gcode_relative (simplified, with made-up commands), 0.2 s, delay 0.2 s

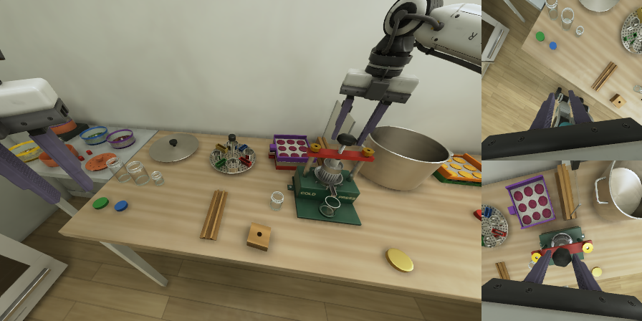R 543 -305 246, 0 0 -100, -47 -88 -1, 54. L 333 301 277, 0 0 -100, 57 -82 0, 36. Base. Head 0 41. Camera 154 0 500, 75 0 -66, 0 -100 0

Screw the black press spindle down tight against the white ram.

T1 G91 G1 X0.0 Y0.0 Z0.0 A0.0 B0.0 C0.0 S38.9
